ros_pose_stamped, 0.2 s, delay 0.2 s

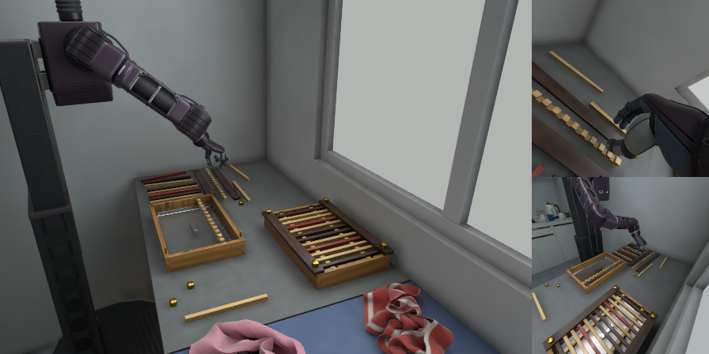R 459 -15 115, 0 -1 -100, 99 -16 1, 24, tips 12 21 104, 20 58 105, 5 57 105, -9 33 55, -18 33 50. Base. Camera -58 -1254 614, 47 79 -38, 86 -51 -1
pose: {position: {x: 0.4592, y: -0.0150, z: 0.1148}, orientation: {x: 0.763, y: 0.646, z: -0.002, w: 0.005}}
gripper: {position: 0.0240}
thumb: {thumb_x: 0.0124, thumb_y: 0.0211, thumb_z: 0.1044}
index: {index_x: 0.0197, index_y: 0.0578, index_z: 0.1050}
middle: {middle_x: 0.0054, middle_y: 0.0574, middle_z: 0.1053}
ring: {ring_x: -0.0087, ring_y: 0.0334, ring_z: 0.0551}
little: {little_x: -0.0180, little_y: 0.0329, little_z: 0.0499}
base: {forward: 0.0000, left: 0.0000, turn_left: 0.000}

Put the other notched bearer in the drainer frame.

pose: {position: {x: 0.4734, y: 0.0511, z: 0.0692}, orientation: {x: 0.764, y: 0.643, z: 0.029, w: 0.034}}
gripper: {position: 0.0239}
thumb: {thumb_x: 0.0126, thumb_y: 0.0208, thumb_z: 0.1043}
index: {index_x: 0.0197, index_y: 0.0578, index_z: 0.1049}
middle: {middle_x: 0.0047, middle_y: 0.0573, middle_z: 0.1053}
ring: {ring_x: -0.0088, ring_y: 0.0333, ring_z: 0.0552}
little: {little_x: -0.0177, little_y: 0.0330, little_z: 0.0499}
base: {forward: 0.0001, left: 0.0001, turn_left: 0.000}
